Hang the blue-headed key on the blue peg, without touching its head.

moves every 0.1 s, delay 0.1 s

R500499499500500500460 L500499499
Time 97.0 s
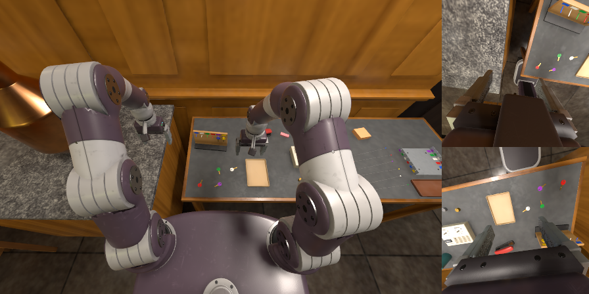C556 R533664353500600499400500500094e542554308 L435654360500600499600500500094e446549311

R499501500501505501460
R497504502503512502460
R494508505505522504467 L501499499
R491511508507531506500
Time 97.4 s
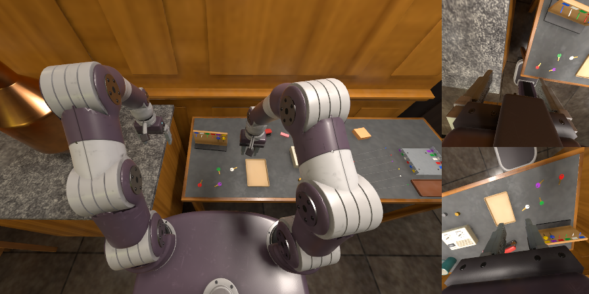C556 R532665354498600502401498511027e542554308 L435654360500600499600500500094e446549311

R488514510508537508500
R487517511508539509500
R486519513507539510500
R484520513507538510500
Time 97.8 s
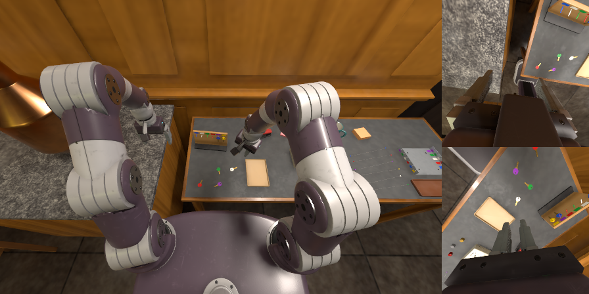C556 R527672359492599515421485560021e540557310 L435654360500600499600500500094e446549311

R483521514508538510500
R483522515508539511500
R482523516508538512500
R481524516508537513500
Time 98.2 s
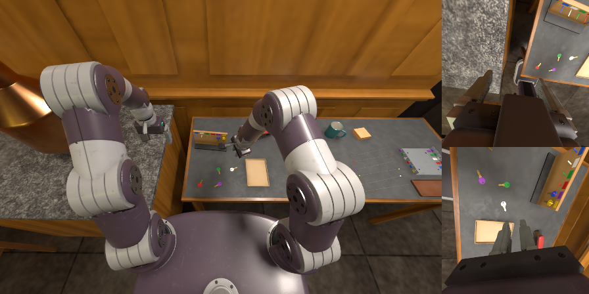C556 R520682365490595529468469589021e536564316 L435654360500600499600500500094e446549311

R481524517510537514500
R481523517511537514500e480532505
R481524517512536516500e478533506 Le501500501
R481524518513535517500e479537505 Le500500501
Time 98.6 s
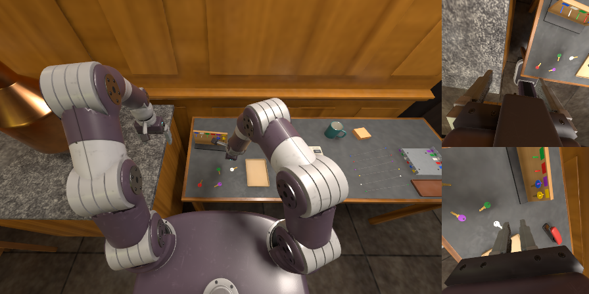C556 R512693373493589546524457587021e528576320 L435654360500600499600500500094e446549311

R482523518514534519500
R483522518515532520500
R484520517516531521500
R485518516517529522500
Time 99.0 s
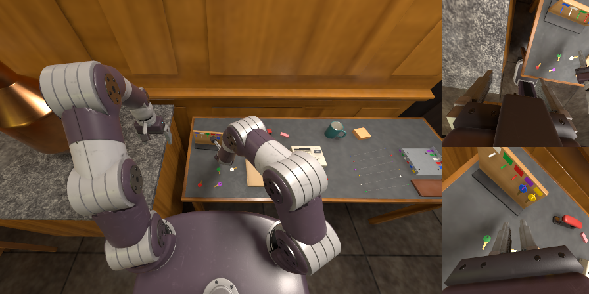C556 R505703381498576564571456554021e519591321 L435654360500600499600500500094e446549311

R487516516518527524500
R488515515520526525500
R490512513519523524500
R493508510517519522500
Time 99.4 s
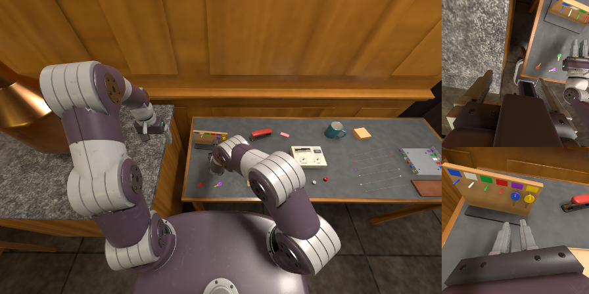C556 R500709387503561579595473516021e513610319 L435654360500600499600500500094e446549311

R495505507514513517500
R497503505510509512500
R499501503506505507500
R500500500503502503500
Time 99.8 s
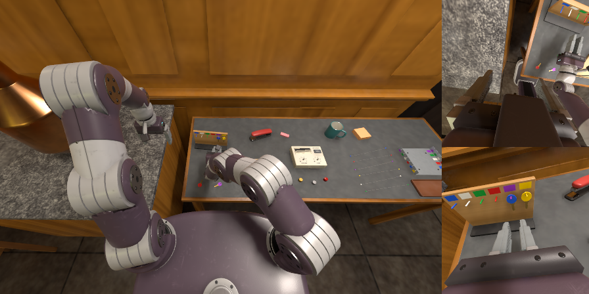C556 R498712391509545589600498491021e510623316 L435654360500600499600500500094e446549311

R500499499
hold
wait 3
R502498499
hold
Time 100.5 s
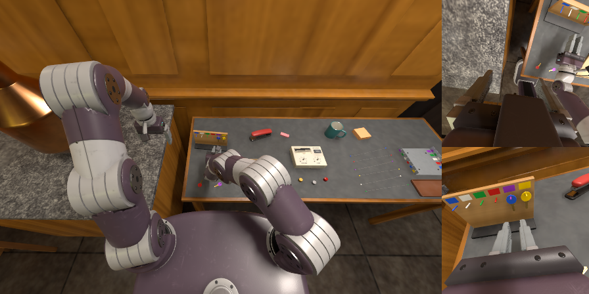C556 R497712391509544589600500490021e510624316 L435654360500600499600500500094e446549311

hold
hold
R502500506
R502500513
R503499517
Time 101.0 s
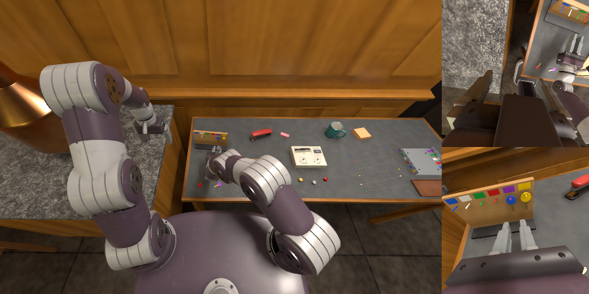C556 R498712392509544589600500490021e510624316 L435654360500600499600500500094e446549311

R503499517
R502499515
R502499511
R502499508
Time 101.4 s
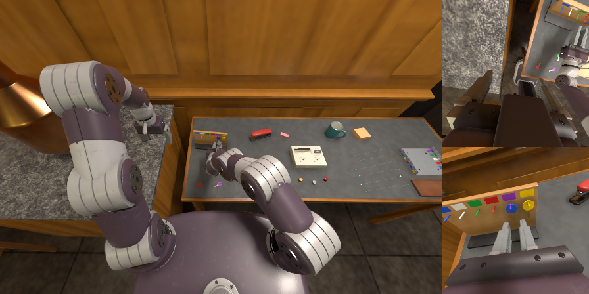C556 R498713399509544589600500490021e512627319 L435654360500600499600500500094e446549311

R502499507
R502498505
R501499502
R501499500
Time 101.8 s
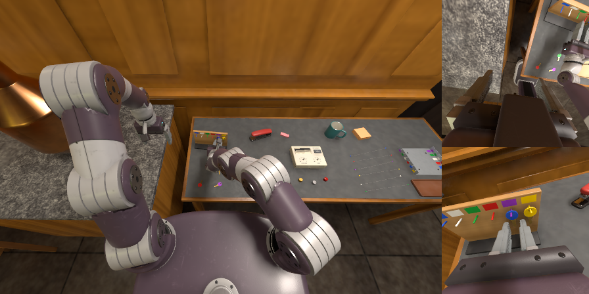C556 R499713403509544589600500490021e513628321 L435654360500600499600500500094e446549311

hold
R501499499500500500479
hold
hold
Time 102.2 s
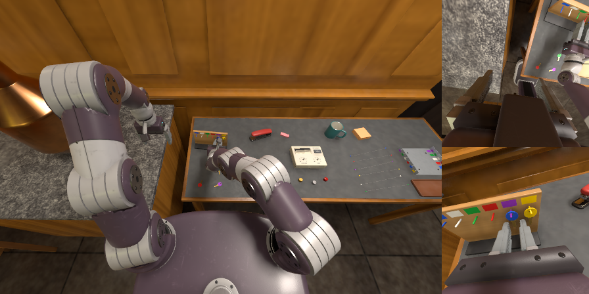C556 R499713403509544589600500490021e513628321 L435654360500600499600500500094e446549311

hold
hold
hold
R501497495
R500496490
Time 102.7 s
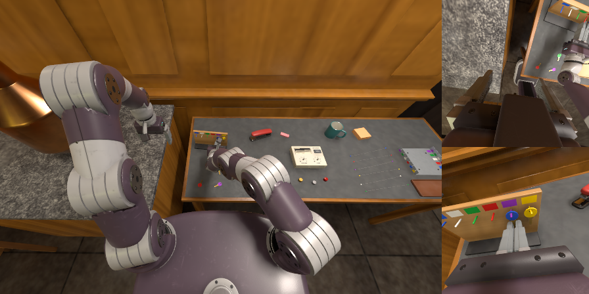C556 R499713403509544589600499490005e513628321 L435654360500600499600500500094e446549311

R499496486
R497496485
R490497487
R481498493
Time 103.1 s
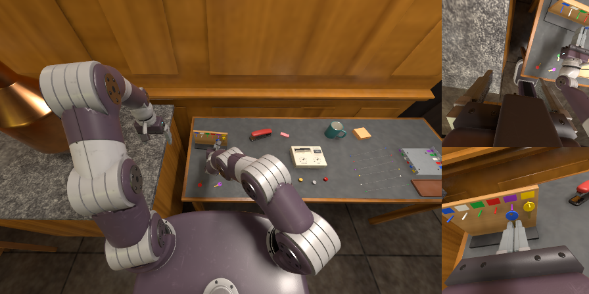C556 R498711397509544589600500490005e512625319 L435654360500600499600500500094e446549311

R469498498
R460497502
R455497503499500501500
R455497503499500501500
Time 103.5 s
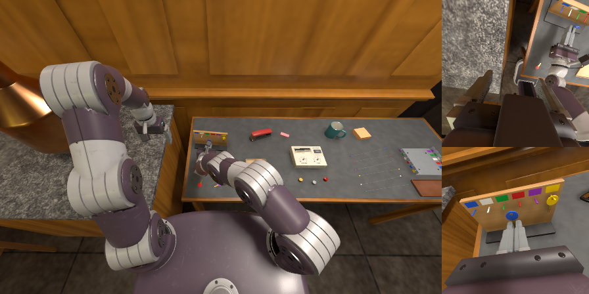C556 R486711397509544589599499490005e505628316 L435654360500600499600500500094e446549311

R460497503
R467498503
R481497506
R494496508
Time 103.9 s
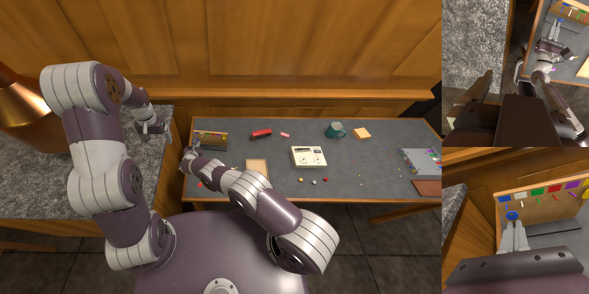C556 R468711399510545589599500489005e498635313 L436654360500600499600500500094e446549311

R500497507
hold
hold
hold
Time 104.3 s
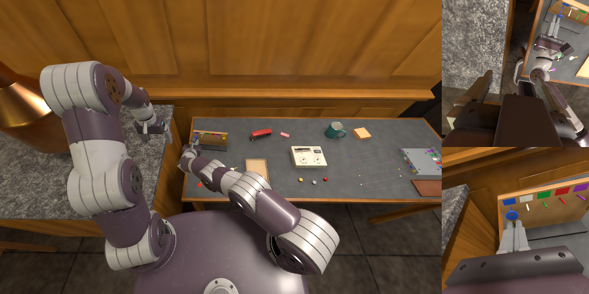C556 R467710401509545589600500490005e498637314 L435654360500600499600500500094e446549311

R501501501
R501503504
R501503505
R501502503
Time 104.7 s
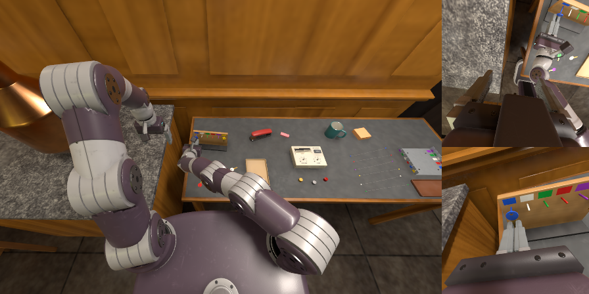C556 R467711403509545589599500490005e499639314 L435654360500600499600500500094e446549311

R501502503
R502501504
R502500506
R502499506
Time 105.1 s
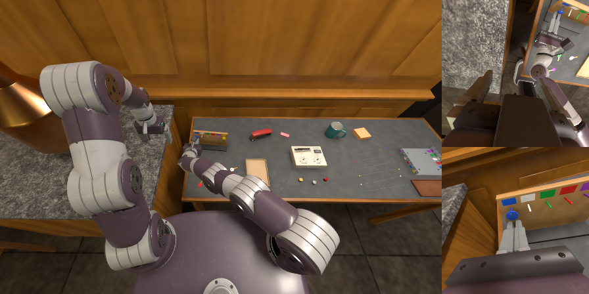C556 R467712405509545589599500490005e500643314 L435654360500600499600500500094e446549311

R501499503
R501499501
hold
hold
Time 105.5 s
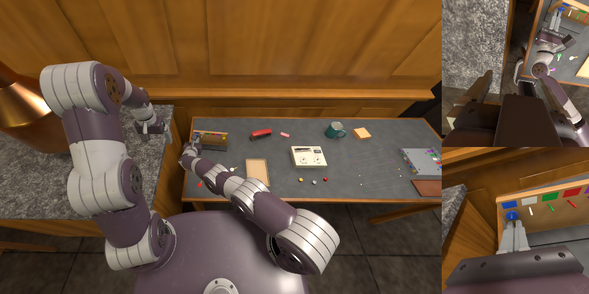C556 R467712407509545589599500490005e501646314 L435654360500600499600500500094e446549311

hold
hold
R501498498
hold
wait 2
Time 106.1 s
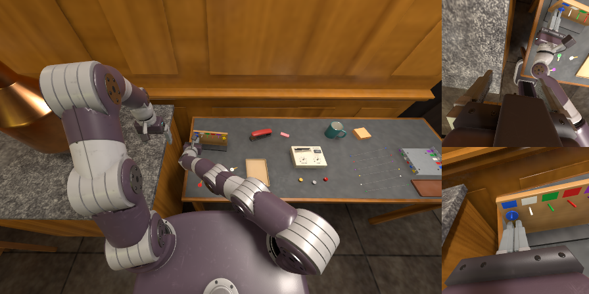C556 R467712407509545589600500490005e501646314 L435654360500600499600500500094e446549311

R502498498500500500516
hold
R501498499
hold
R501499495
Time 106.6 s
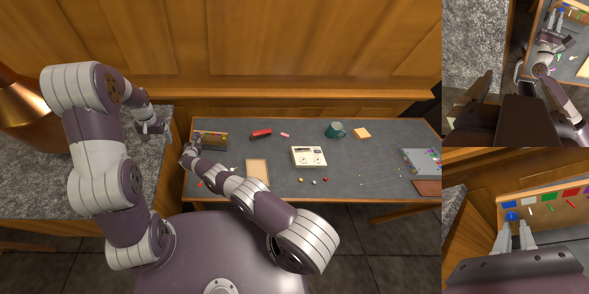C556 R467712406509545589600500490021e501645314 L435654360500600499600500500094e446549311

R500499489
R499497483
R499495479
R499491477500501500524
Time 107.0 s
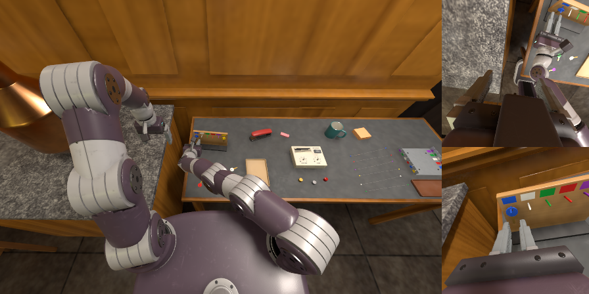C556 R467712403509545589600500490021e499642313 L435654360500600499600500500094e446549311

R499486475
R499482475
R499481476
R500484480
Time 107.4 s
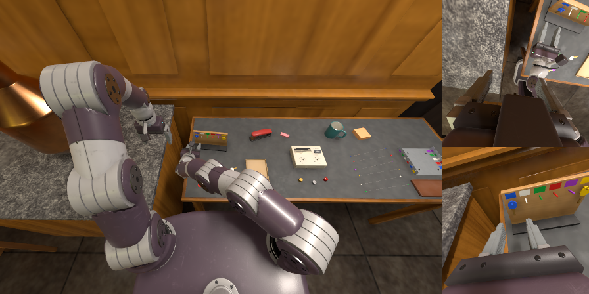C556 R466708394509544589600500490045e496630310 L435654360500600499600500500094e446549311

R500488485
R501493491
R501496496500500500500
hold
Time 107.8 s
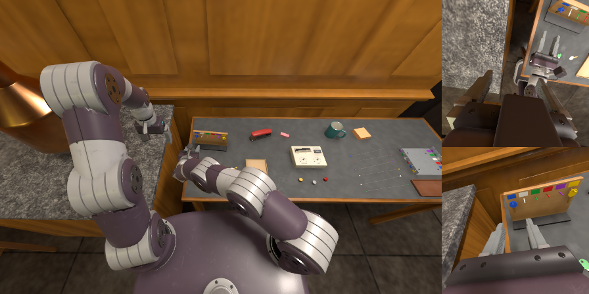C556 R465702387509544589599500490045e494622308 L436654360500600499600500500094e446549311

hold
hold
hold
hold
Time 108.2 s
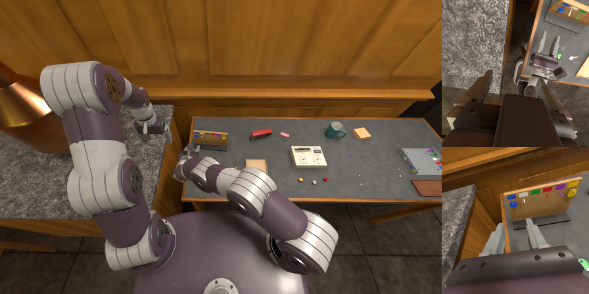C556 R465702387509545589599500490045e494622308 L435654360500600499600500500094e446549311

hold
hold
hold
hold
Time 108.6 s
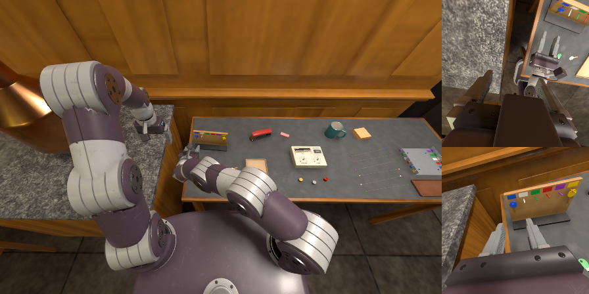C556 R465702387509545589599500490045e494622308 L435654360500600499600500500094e446549311

done
